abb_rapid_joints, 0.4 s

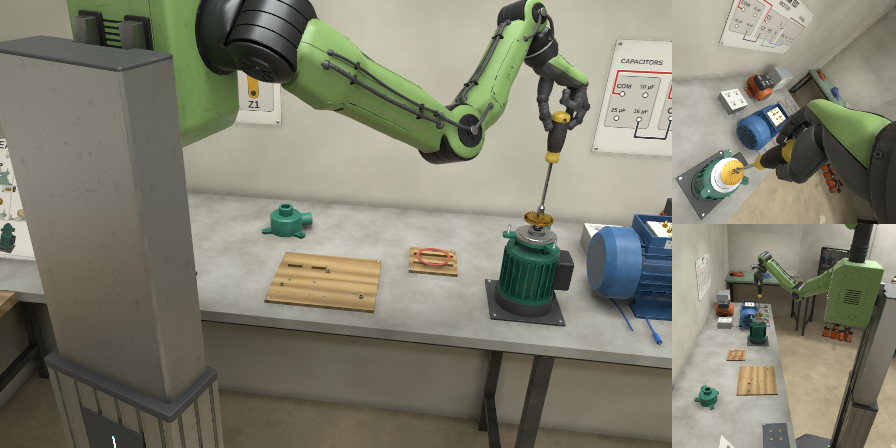R joints 46 35 80 -101 25, 585 -495 418, -12 -10 -99, 66 -75 0, 31, tips 8 24 123, 24 67 125, 7 72 124, -10 43 56. Torso joints 916. Base. Camera -617 -619 767, 79 40 -46, 46 -89 2
MoveAbsJ [46.2,34.7,80.4,-101.5,25.5], vmax, fine, tool0;
g_MoveTo 30.6;
Set_thumb [7.6,23.9,123.5];
Set_index [24.4,67.2,125.0];
Set_middle [6.8,71.9,124.2];
Set_ring [-10.4,43.2,55.9];
Set_torso [916.0];
Set_base [0.0,0.0,0.0];

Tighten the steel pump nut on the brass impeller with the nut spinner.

MoveAbsJ [44.5,34.1,83.0,-98.2,7.1], vmax, fine, tool0;
g_MoveTo 34.7;
Set_thumb [14.8,21.7,124.8];
Set_index [24.4,71.0,125.1];
Set_middle [5.9,71.4,125.2];
Set_ring [-10.4,40.1,65.4];
Set_base [-0.1,0.0,0.0];
